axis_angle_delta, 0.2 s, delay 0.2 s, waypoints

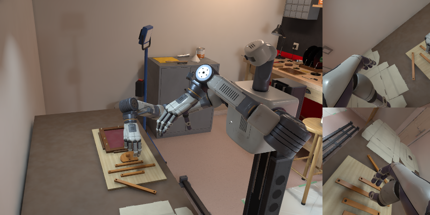R 594 -119 953, 0 0 -100, 8 100 0, 20, tips 15 29 125, 24 64 125, 6 64 125, -10 40 66, -21 39 60. L 520 141 1193, 0 0 -100, -100 0 0, 96, tips 15 12 123, 21 -106 124, 4 -106 125, -13 -107 122, -28 -104 102. Base. Camera 893 979 1651, -33 -86 -38, -94 34 4

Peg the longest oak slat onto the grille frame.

right position: 0.1 0.4 -1.0; rotation: 0.00 0.00 1.00 4.0; gripper: 2.0; thumb: 0.0 0.0 0.0; index: 0.0 0.0 0.0; middle: 0.0 0.0 0.0; ring: 0.0 0.0 0.0; little: 0.0 0.0 0.0
left position: -0.1 -0.2 0.0
base: 0.0 0.1 0.0
